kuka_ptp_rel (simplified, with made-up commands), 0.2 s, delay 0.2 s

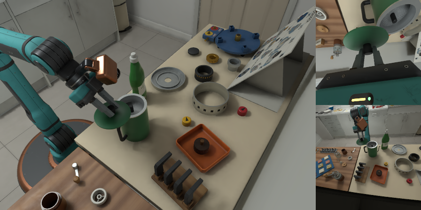R joints 17 -21 101 11 59 -17, 561 -115 237, 66 -3 -75, 5 100 -1, 25. Base. Camera 863 -502 765, -24 62 -74, 95 31 -5

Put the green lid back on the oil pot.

PTP_REL {A1 -3.96, A2 0.32, A3 1.01, A4 -3.14, A5 -1.48, A6 4.67}
GRIP(20.7)
